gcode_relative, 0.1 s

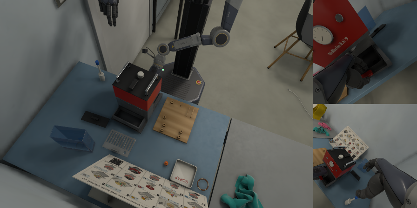R 460 -273 421, 24 9 -97, 91 33 26, 70, tips 15 4 124, 24 89 125, 7 89 125, -10 40 66, -21 39 59. L 507 -80 41, 20 -2 -98, -98 7 -20, 15, tips 15 -32 124, 23 -62 125, 5 -62 125, -11 -43 56, -22 -42 51. Base. Camera 1129 193 1068, -45 -16 -88, -39 92 4

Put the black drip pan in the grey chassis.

T1 G91 G1 X0.0 Y0.0 Z0.0 A0.0 B0.0 C0.0 S70.6
T2 G91 G1 X0.0 Y0.0 Z0.0 A0.0 B0.0 C0.0 S0.3
T2 M100 (thumb) -0.7 5.3 2.6
T2 M100 (index) 0.3 -2.5 0.9
T2 M100 (middle) 0.2 -2.9 1.7
